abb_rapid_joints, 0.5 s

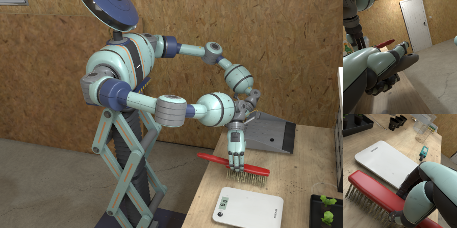R joints 92 20 -111 85 -111 100 -28, 594 -174 969, 10 -1 -99, 11 -99 2, 30, tips 16 22 125, 19 67 125, 5 65 125, -11 63 121. L joints 73 39 -105 71 -19 68 86, 475 123 910, -38 -41 -83, 5 89 -46, 0, tips 67 -96 78, 22 -43 78, 5 -41 72, -12 -43 67. Torso joints 483. Camera 763 -1184 1808, -34 79 -51, 93 35 -8
T_ROB_R: MoveAbsJ [91.9,20.3,-111.0,85.0,-110.9,100.4,-28.0], vmax, fine, tool0;
T_ROB_R: g_MoveTo 29.5;
T_ROB_R: Set_thumb [15.6,21.5,124.5];
T_ROB_R: Set_index [18.5,66.7,125.1];
T_ROB_R: Set_middle [5.0,65.4,125.1];
T_ROB_R: Set_ring [-11.2,63.4,121.0];
T_ROB_L: MoveAbsJ [72.8,39.2,-105.4,70.8,-19.3,67.5,86.1], vmax, fine, tool0;
T_ROB_L: g_MoveTo 0.0;
T_ROB_L: Set_thumb [66.5,-95.7,78.2];
T_ROB_L: Set_index [21.8,-43.0,77.8];
T_ROB_L: Set_middle [4.8,-41.1,71.8];
T_ROB_L: Set_ring [-11.9,-42.7,67.4];
Set_torso [483.0];

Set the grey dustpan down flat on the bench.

T_ROB_R: MoveAbsJ [91.2,20.1,-111.5,84.6,-111.7,99.4,-28.5], vmax, fine, tool0;
T_ROB_R: g_MoveTo 14.4;
T_ROB_R: Set_thumb [20.5,68.0,104.3];
T_ROB_R: Set_index [19.8,39.5,114.1];
T_ROB_R: Set_middle [5.0,54.6,120.7];
T_ROB_R: Set_ring [-11.0,59.4,119.9];
T_ROB_L: MoveAbsJ [72.0,38.5,-105.4,69.6,-19.7,67.7,85.2], vmax, fine, tool0;
T_ROB_L: Set_thumb [64.6,-95.8,79.7];
T_ROB_L: Set_index [22.2,-42.3,73.0];
T_ROB_L: Set_middle [5.3,-42.0,66.4];
T_ROB_L: Set_ring [-11.9,-43.2,62.9];
